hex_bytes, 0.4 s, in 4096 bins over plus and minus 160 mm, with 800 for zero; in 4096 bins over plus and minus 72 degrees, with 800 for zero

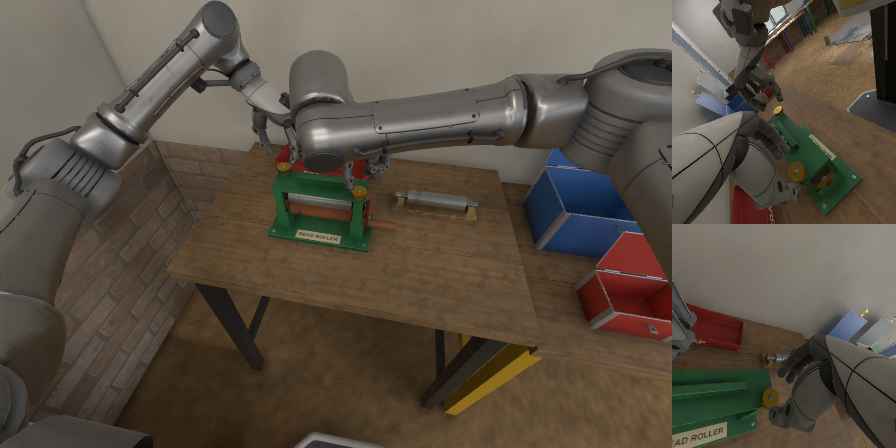R 50 375 467, 0 100 -1, 75 0 66, 43, tips 14 21 134, 26 80 135, 6 81 135, -11 43 71. L -119 378 552, 0 100 0, -93 0 37, 44, tips 14 -21 134, 25 -80 136, 6 -81 135, -11 -82 131. Base. Head 9 47. Camera 571, 0 74 67, 100 0 0

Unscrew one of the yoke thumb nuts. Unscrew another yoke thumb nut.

80A7EB8FF80080080094D8008008008008008008008008008008008008237FD8DC80080080093E800800800800800800800800800800800800800800800800800
